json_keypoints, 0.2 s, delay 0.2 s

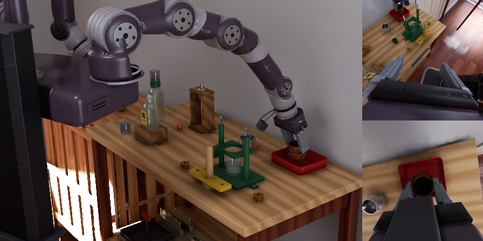R 608 -422 71, 35 -15 -93, -40 -91 -1, 53. L 281 7 286, 17 -66 -73, -98 -18 -7, 94. Base. Camera -990 -1099 813, 77 53 -36, 56 -83 -3
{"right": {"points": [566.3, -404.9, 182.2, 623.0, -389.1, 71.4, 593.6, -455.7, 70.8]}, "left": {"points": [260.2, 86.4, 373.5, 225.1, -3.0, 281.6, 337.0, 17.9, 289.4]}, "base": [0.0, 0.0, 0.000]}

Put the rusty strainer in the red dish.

{"right": {"points": [564.5, -404.1, 155.0, 619.6, -393.1, 44.4, 594.2, -450.6, 43.9]}, "left": {"points": [260.2, 86.3, 373.4, 225.1, -3.1, 281.6, 336.9, 17.7, 289.4]}, "base": [0.1, -0.1, 0.000]}
